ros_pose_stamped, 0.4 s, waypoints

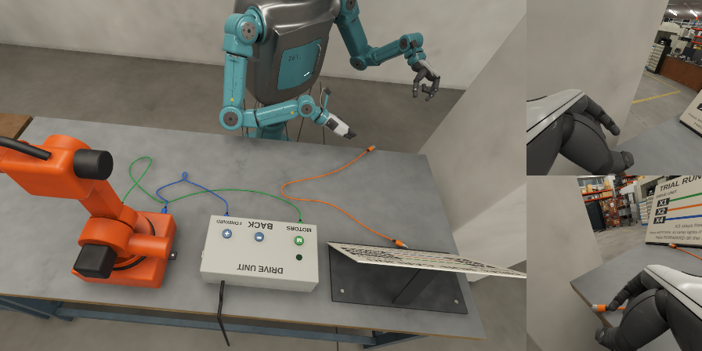R 472 26 81, 10 81 -57, 99 -12 0, 16, tips 15 25 124, 16 69 125, 7 43 74. L 553 275 206, 45 -68 -58, -83 -56 1, 17, tips 15 -25 125, 16 -69 126, 6 -44 74. Base. Camera 912 -764 886, -45 37 -81, 57 82 6
right_pose: {position: {x: 0.4718, y: 0.0256, z: 0.0814}, orientation: {x: -0.663, y: -0.589, z: -0.347, w: 0.306}}
right_gripper: {position: 0.0158}
right_thumb: {thumb_x: 0.0152, thumb_y: 0.0253, thumb_z: 0.1240}
right_index: {index_x: 0.0155, index_y: 0.0687, index_z: 0.1251}
right_middle: {middle_x: 0.0067, middle_y: 0.0435, middle_z: 0.0740}
left_pose: {position: {x: 0.5529, y: 0.2753, z: 0.2064}, orientation: {x: 0.784, y: -0.416, z: 0.405, w: 0.218}}
left_gripper: {position: 0.0167}
left_thumb: {thumb_x: 0.0152, thumb_y: -0.0247, thumb_z: 0.1247}
left_index: {index_x: 0.0156, index_y: -0.0693, index_z: 0.1256}
left_middle: {middle_x: 0.0062, middle_y: -0.0437, middle_z: 0.0740}
base: {forward: 0.0000, left: 0.0000, turn_left: 0.000}

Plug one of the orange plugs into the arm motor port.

right_pose: {position: {x: 0.5195, y: 0.0673, z: 0.0665}, orientation: {x: -0.615, y: -0.633, z: -0.325, w: 0.340}}
right_gripper: {position: 0.0156}
right_thumb: {thumb_x: 0.0151, thumb_y: 0.0260, thumb_z: 0.1241}
right_index: {index_x: 0.0155, index_y: 0.0688, index_z: 0.1251}
right_middle: {middle_x: 0.0067, middle_y: 0.0434, middle_z: 0.0739}
left_pose: {position: {x: 0.5530, y: 0.2753, z: 0.2066}, orientation: {x: 0.784, y: -0.416, z: 0.405, w: 0.218}}
left_gripper: {position: 0.0162}
left_thumb: {thumb_x: 0.0153, thumb_y: -0.0248, thumb_z: 0.1248}
left_index: {index_x: 0.0155, index_y: -0.0689, index_z: 0.1255}
left_middle: {middle_x: 0.0061, middle_y: -0.0438, middle_z: 0.0742}
base: {forward: 0.0000, left: -0.0001, turn_left: 0.000}
